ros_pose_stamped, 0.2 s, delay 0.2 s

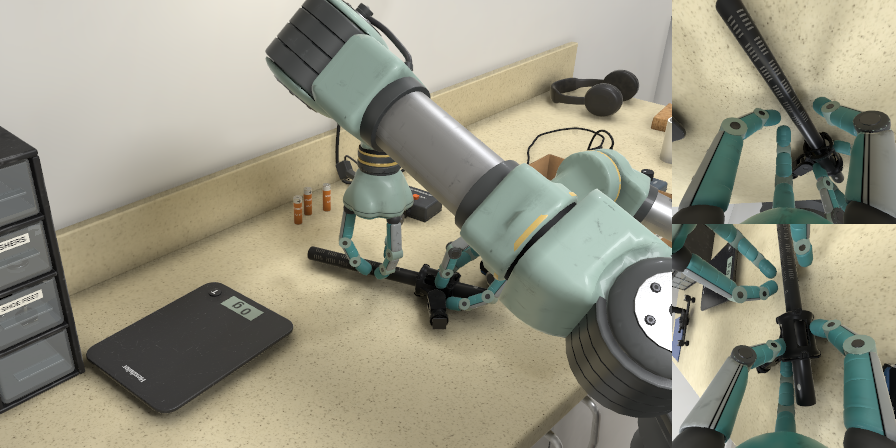R 470 303 944, -4 77 -63, 18 -62 -77, 33, tips 0 -2 145, 38 20 149, -23 18 149. L 513 397 943, -6 1 -100, 88 -48 -6, 32, tips 0 45 147, 11 -6 146, -11 -7 147. Camera -389 438 1514, 87 1 -49, 2 -100 0
right_pose: {position: {x: 0.4705, y: 0.3027, z: 0.9435}, orientation: {x: -0.899, y: -0.089, z: -0.018, w: 0.428}}
right_gripper: {position: 0.0330}
right_thumb: {thumb_x: 0.0000, thumb_y: -0.0017, thumb_z: 0.1452}
right_index: {index_x: 0.0382, index_y: 0.0195, index_z: 0.1494}
right_middle: {middle_x: -0.0225, middle_y: 0.0180, middle_z: 0.1492}
left_pose: {position: {x: 0.5130, y: 0.3971, z: 0.9431}, orientation: {x: -0.860, y: -0.510, z: 0.021, w: 0.020}}
left_gripper: {position: 0.0317}
left_thumb: {thumb_x: 0.0000, thumb_y: 0.0452, thumb_z: 0.1466}
left_index: {index_x: 0.0114, index_y: -0.0065, index_z: 0.1465}
left_middle: {middle_x: -0.0113, middle_y: -0.0070, middle_z: 0.1467}

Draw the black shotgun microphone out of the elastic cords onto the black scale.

right_pose: {position: {x: 0.4710, y: 0.3025, z: 0.9432}, orientation: {x: -0.899, y: -0.089, z: -0.019, w: 0.429}}
right_gripper: {position: 0.0178}
right_thumb: {thumb_x: 0.0000, thumb_y: 0.0108, thumb_z: 0.1371}
right_index: {index_x: 0.0167, index_y: 0.0075, index_z: 0.1436}
right_middle: {middle_x: -0.0165, middle_y: 0.0143, middle_z: 0.1475}
left_pose: {position: {x: 0.5097, y: 0.3881, z: 0.9373}, orientation: {x: -0.856, y: -0.513, z: 0.041, w: 0.038}}
left_gripper: {position: 0.0310}
left_thumb: {thumb_x: 0.0000, thumb_y: 0.0432, thumb_z: 0.1466}
left_index: {index_x: 0.0121, index_y: -0.0073, index_z: 0.1470}
left_middle: {middle_x: -0.0114, middle_y: -0.0072, middle_z: 0.1467}
